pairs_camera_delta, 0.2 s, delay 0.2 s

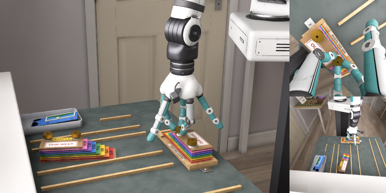R 92 80 1054, 0 94 34, -38 -32 87, 19, tips 0 -17 146, 95 -31 143, 10 14 146, -10 14 146, -98 -32 141. Base. Camera 1264, 0 -94 -34

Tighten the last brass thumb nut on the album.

position x=+0 y=+0 z=+0 rotation rx=+0.1 ry=+44.7 rz=+16.1 grip=-15 thumb thumb_x=+0 thumb_y=+13 thumb_z=-7 index index_x=+4 index_y=-2 index_z=-3 middle middle_x=-8 middle_y=-8 middle_z=-6 ring ring_x=+6 ring_y=-12 ring_z=-7 little little_x=-2 little_y=+0 little_z=-1 | base forward=+0 left=+0 turn_left=+0.0
